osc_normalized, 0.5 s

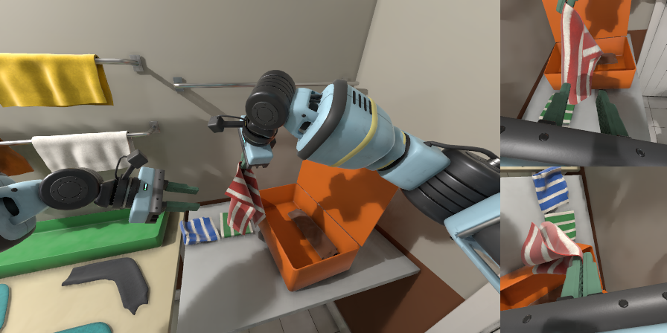R 598 -24 1140, 54 19 -82, 81 15 57, 2. L 533 107 1081, 34 -83 -45, -92 -19 -34, 37. Base. Head -5 29. Camera 201 -7 1348, 87 -7 -48, -8 -100 0

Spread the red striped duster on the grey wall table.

[0.000, 0.000, 0.000, 0.000, 0.000, 0.000, 1.00, 0.063, -0.190, 0.064, -0.310, 0.390, -0.064, 0.33, 0.000, 0.000, 0.000, 0.000, 0.000]
